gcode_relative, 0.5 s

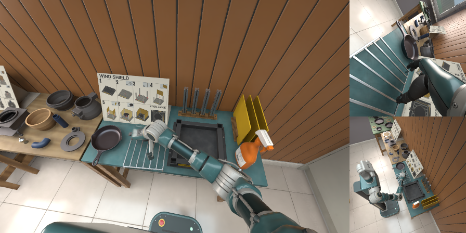R 467 239 884, 38 2 -92, -6 100 0, 87, tips 15 -4 125, 24 98 125, 6 98 126, -10 40 66, -22 39 59. Base. Camera 127 12 1560, 60 10 -79, 17 -99 0

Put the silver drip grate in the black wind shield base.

G91 G1 X-23.9 Y-12.4 Z-1.3 A0.1 B0.0 C0.5 S86.5
